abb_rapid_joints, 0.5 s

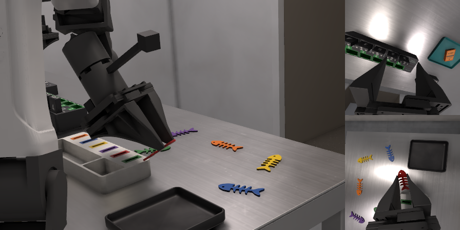R joints 37 15 112 72 119 -54, 312 -254 75, 7 -56 -83, -99 -11 -1, 21. L joints 1 25 74 82 92 2, 397 297 122, -1 4 -100, -2 100 4, 75. Camera -116 -683 292, 70 66 -29, 67 -74 -8
T_ROB_R: MoveAbsJ [36.6,14.8,111.9,71.9,119.1,-54.5], vmax, fine, tool0;
T_ROB_R: g_MoveTo 21.3;
T_ROB_L: MoveAbsJ [1.3,25.1,73.8,81.7,92.0,2.2], vmax, fine, tool0;
T_ROB_L: g_MoveTo 75.0;

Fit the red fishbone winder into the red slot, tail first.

T_ROB_R: MoveAbsJ [38.7,16.4,115.3,66.7,118.7,-53.3], vmax, fine, tool0;
T_ROB_R: g_MoveTo 20.3;
